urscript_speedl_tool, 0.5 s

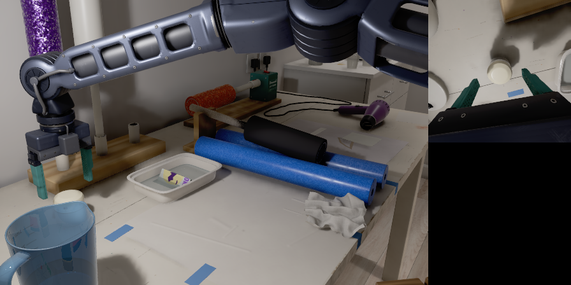R -305 369 731, 0 100 0, 63 0 77, 93. Camera 456, 0 36 93, 100 0 0

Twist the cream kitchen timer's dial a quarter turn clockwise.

speedl(in_tool([-0.001, -0.001, 0.047, 0.00, 0.00, 0.00]), a=5)
rq_move(66)
